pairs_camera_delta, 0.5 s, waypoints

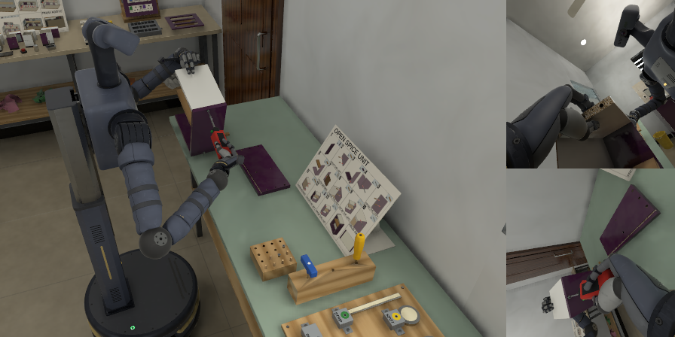R -108 -102 1704, -31 -82 49, 59 24 77, 14, tips -9 30 119, 20 40 116, 5 78 125, -10 86 121, -32 69 110. L -257 -393 1888, 31 84 -44, -13 50 86, 9, tips 15 -31 124, 23 -55 124, 6 -55 123, -10 -43 56, -22 -42 51. Base. Camera 2086, 1 -78 -63

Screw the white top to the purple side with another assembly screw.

R: position x=-12 y=-13 z=+4 rotation rx=+1.4 ry=-2.9 rz=+1.5 grip=-14 thumb thumb_x=+29 thumb_y=+45 thumb_z=-21 index index_x=+0 index_y=+1 index_z=+0 middle middle_x=-1 middle_y=-27 middle_z=-7 ring ring_x=-3 ring_y=-9 ring_z=+0 little little_x=+5 little_y=-7 little_z=-1 | L: position x=+4 y=+15 z=-6 rotation rx=+0.3 ry=+0.2 rz=+0.5 grip=-9 thumb thumb_x=+7 thumb_y=-50 thumb_z=-30 index index_x=-4 index_y=+24 index_z=-12 middle middle_x=-2 middle_y=+21 middle_z=-12 ring ring_x=+0 ring_y=+0 ring_z=+0 little little_x=+0 little_y=+0 little_z=+0 | base forward=+0 left=+0 turn_left=+0.0
